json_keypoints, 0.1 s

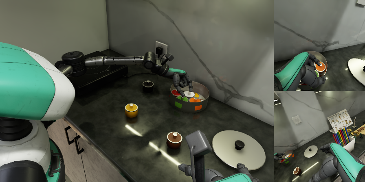R 453 -220 1170, 22 77 -59, 95 -31 -5, 96, tips 15 -12 123, 21 106 124, 4 106 125, -13 107 122, -28 104 102. L 683 265 987, 26 -60 -76, -92 -39 -1, 23, tips 15 -20 124, 15 -73 125, 7 -44 75, -10 -40 66, -21 -39 59. Base. Camera 223 -429 1552, 25 78 -58, 95 -30 1
{"right": {"points": [426.6, -313.3, 1241.5, 398.1, -202.6, 1173.0, 508.3, -238.3, 1167.7], "thumb": [14.9, -12.0, 123.1], "index": [21.1, 105.6, 124.2], "middle": [3.9, 106.3, 125.3], "ring": [-12.5, 106.7, 121.6], "little": [-28.1, 104.4, 102.2]}, "left": {"points": [652.0, 336.8, 1077.5, 663.2, 256.2, 986.7, 703.0, 272.9, 987.1], "thumb": [15.1, -20.3, 124.2], "index": [14.8, -73.0, 125.0], "middle": [6.7, -43.8, 74.6], "ring": [-9.7, -40.3, 66.0], "little": [-21.4, -39.4, 59.4]}, "base": [0.0, 0.0, 0.000]}

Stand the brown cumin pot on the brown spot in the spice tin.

{"right": {"points": [426.9, -313.2, 1241.3, 398.5, -202.5, 1172.8, 508.7, -238.3, 1167.5]}, "left": {"points": [614.1, 291.6, 1078.1, 626.8, 211.0, 987.5, 666.0, 228.6, 987.5], "thumb": [15.2, -20.1, 124.2], "index": [14.8, -72.9, 125.0], "middle": [6.7, -44.0, 74.7], "ring": [-9.8, -40.3, 65.6], "little": [-20.9, -39.4, 59.0]}, "base": [-0.3, 0.1, 0.000]}
